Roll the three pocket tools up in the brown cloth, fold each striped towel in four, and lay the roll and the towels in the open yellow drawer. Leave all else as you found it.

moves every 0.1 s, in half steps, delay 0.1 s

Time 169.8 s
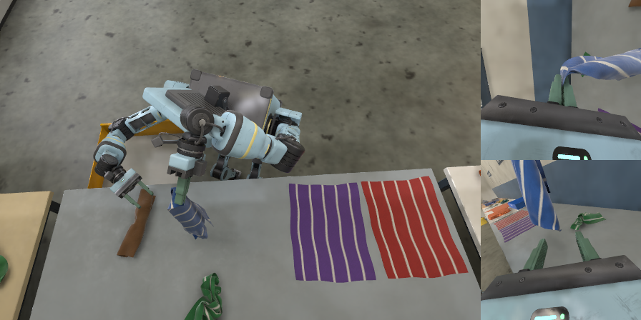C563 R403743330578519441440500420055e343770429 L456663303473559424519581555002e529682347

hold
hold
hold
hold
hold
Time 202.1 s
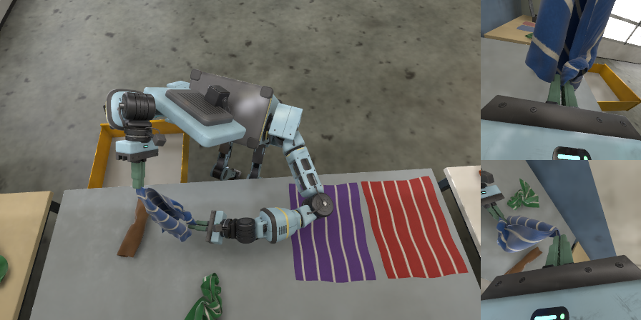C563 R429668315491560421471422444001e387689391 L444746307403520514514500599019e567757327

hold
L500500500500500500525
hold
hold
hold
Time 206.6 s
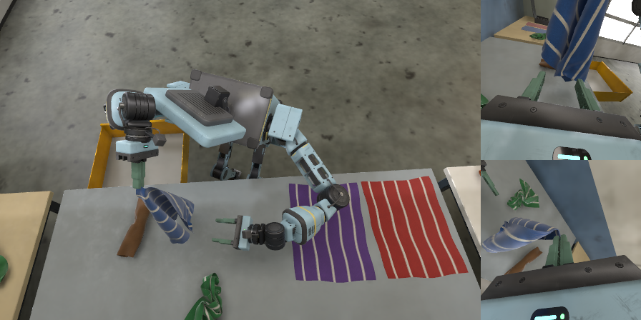C563 R429668315491560421471422444001e387689391 L469741302403520514514500599059e583756334

hold
hold
hold
hold
hold
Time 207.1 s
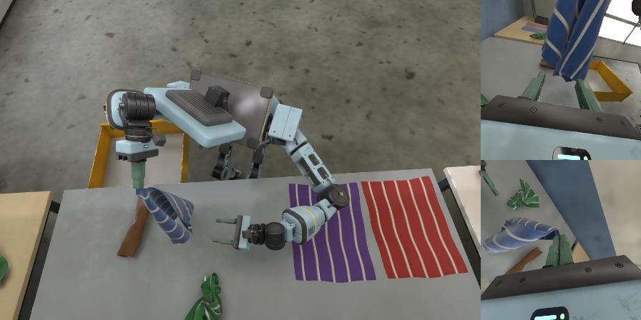C563 R429668315491560421471422444001e387689391 L469741302403520514514500599059e583756334

hold
hold
hold
hold
hold
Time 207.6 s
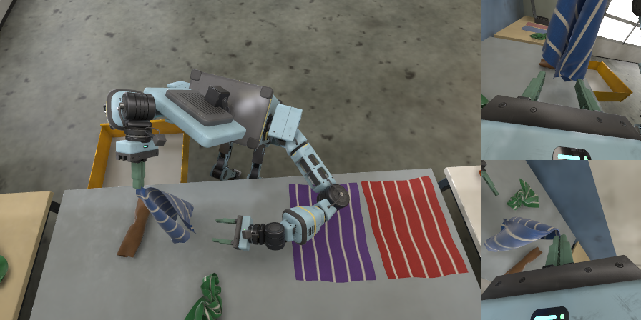C563 R429668315491560421471422444001e387689391 L469741302403520514514500599059e583756334

hold
hold
hold
hold
hold
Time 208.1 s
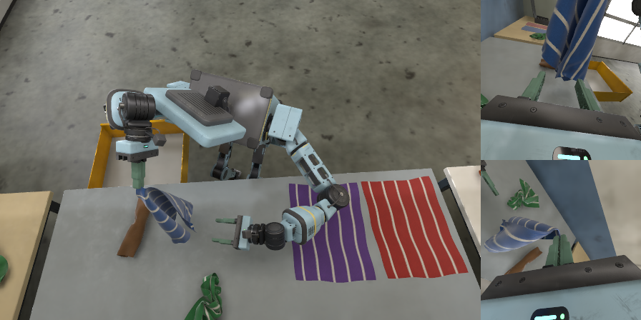C563 R429668315491560421471422444001e387689391 L469741302403520514514500599059e583756334

hold
hold
hold
hold
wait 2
L483504499501508502500
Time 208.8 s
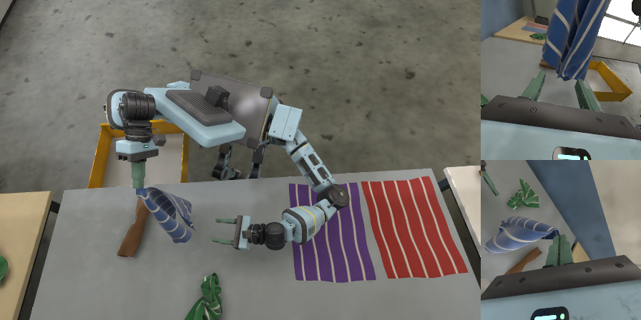C563 R429668315491560421471422444001e387689391 L469741302403520514514500599059e583756334

L465510501501516502497
L448516500502520499500
L444518497500520500500
L447516498500520500500
L460512499500518500500e445500480
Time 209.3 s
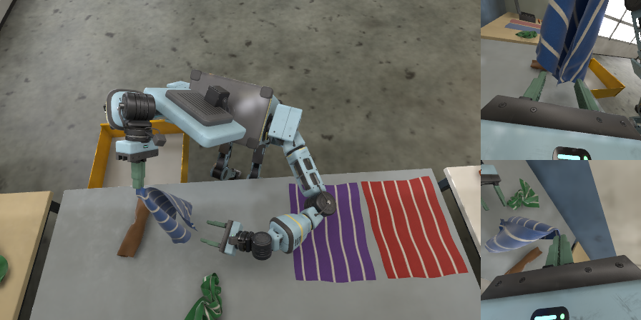C563 R429668315491560421471422444001e387689391 L456744301407519530531500595056e566760327

L477506500500510500500
hold
hold
hold
hold
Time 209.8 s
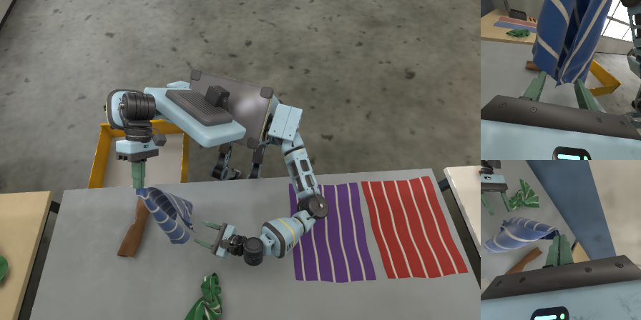C563 R429668315491560421471422444001e387689391 L453745301408519535535500594056e563760326

hold
hold
hold
hold
hold
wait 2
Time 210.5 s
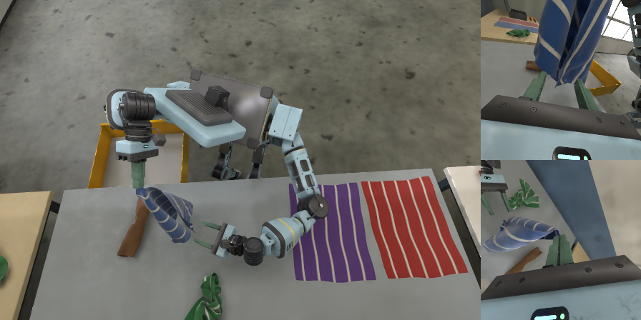C563 R429668315491560421471422444001e387689391 L453745301408519535535500594056e563760326

hold
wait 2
L498502501500502500497
L493512504
L485526507500500500496
L478536509
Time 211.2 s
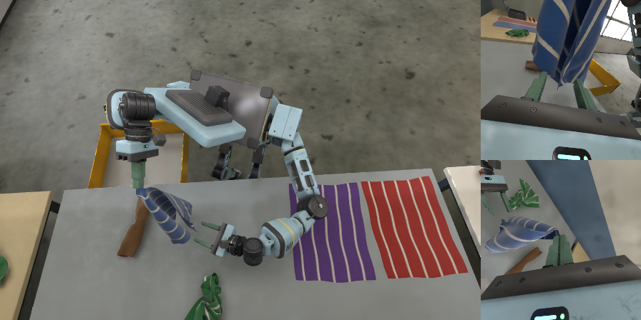C563 R429668315491560421471422444001e387689391 L452747302408519535536500593050e562761326

L472538513500500500497
L466532514
L460522516
L457516518
L453512520499500498495e473498495
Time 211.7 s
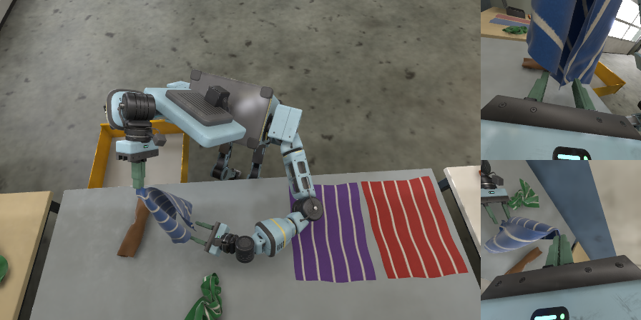C563 R429668315491560421471422444001e387689391 L444755305408519535536500593047e556766326

L462508514e478494495
L475504509
L488502503
hold
hold
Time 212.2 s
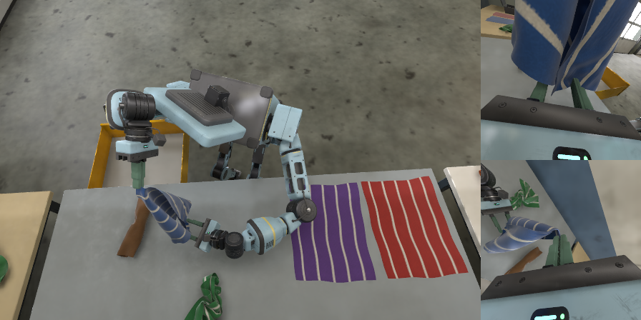C563 R429668315491560421471422444001e387689391 L436756308409520535536500593042e552765325

L501500502500500500490
hold
hold
hold
L502500499500500500489
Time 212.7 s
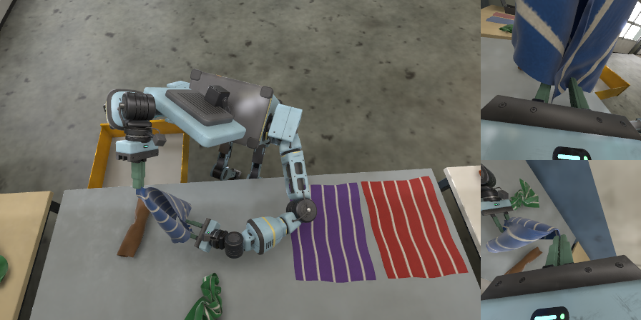C563 R429668315491560421471422444001e387689391 L436756308409520535536500593032e552765325

hold
hold
hold
L498500501500500500490
hold
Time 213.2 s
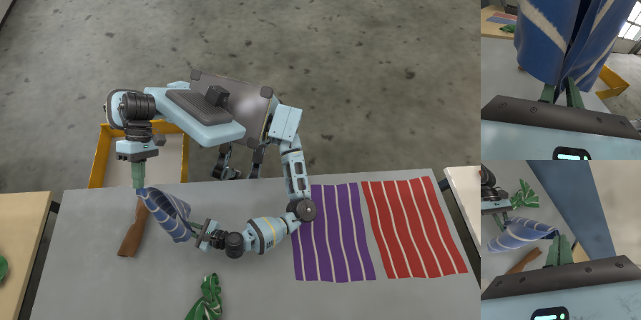C563 R429668315491560421471422444001e387689391 L436756308409520535536500593014e552765325

hold
hold
L500500500500500500495
L500500500500500500495
hold
